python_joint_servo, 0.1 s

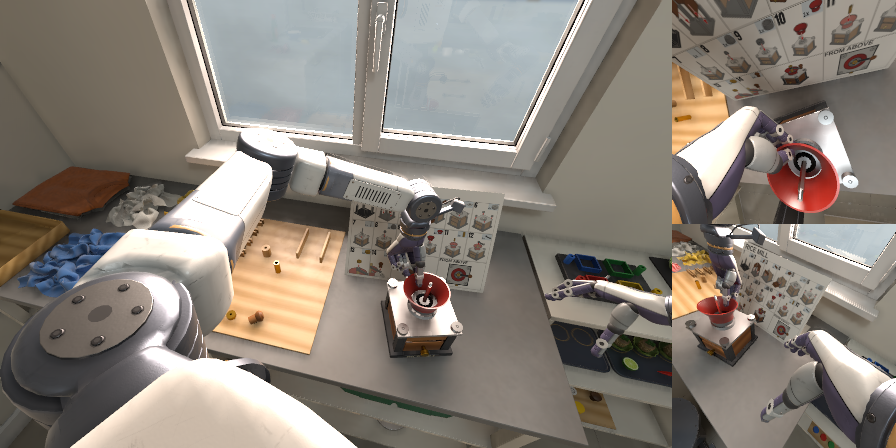R joints 54 21 -39 59 82 -78 -26, 632 -102 222, -34 26 -90, 61 79 0, 96, tips 15 -12 123, 21 106 124, 4 106 125, -13 107 122, -28 104 102. L joints 81 40 -104 81 92 -70 100, 552 193 159, -36 -57 -74, -35 -65 67, 0, tips 17 -39 124, 27 -49 125, 5 -50 124, -10 -43 56, -22 -42 51. Torso joints 887. Base. Camera 111 56 753, 53 49 -69, 68 -74 0
right.servo_j([0.944, 0.364, -0.683, 1.027, 1.434, -1.365, -0.454])
right.gripper.move(0.096)
right.move_thumb(0.015, -0.012, 0.123)
right.move_index(0.021, 0.106, 0.124)
right.move_middle(0.004, 0.106, 0.125)
right.move_ring(-0.013, 0.107, 0.122)
right.move_little(-0.028, 0.104, 0.102)
left.servo_j([1.410, 0.701, -1.816, 1.412, 1.601, -1.223, 1.748])
left.gripper.move(0.000)
left.move_thumb(0.017, -0.039, 0.124)
left.move_index(0.027, -0.049, 0.125)
left.move_middle(0.005, -0.050, 0.124)
left.move_ring(-0.010, -0.043, 0.056)
left.move_little(-0.022, -0.042, 0.051)
torso.move(0.887)
base.move(0.000, 0.000, 0.000)

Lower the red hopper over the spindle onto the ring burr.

right.servo_j([0.944, 0.365, -0.683, 1.030, 1.434, -1.365, -0.452])
left.servo_j([1.436, 0.690, -1.845, 1.469, 1.517, -1.234, 1.844])
left.move_thumb(0.018, -0.068, 0.110)
left.move_index(0.019, -0.035, 0.119)
left.move_middle(0.005, -0.041, 0.119)
left.move_little(-0.021, -0.041, 0.052)
